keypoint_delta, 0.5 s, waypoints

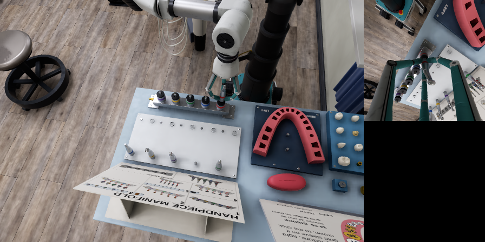R 85 767 481, -1 100 -3, -17 -4 -99, 14, tips 0 -13 199, 13 6 200, -12 7 199. Base. Camera 868, -7 89 45, 100 8 0

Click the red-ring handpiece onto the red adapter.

R499512501499500484503501512t501506498i490495496m508496497 B500500500
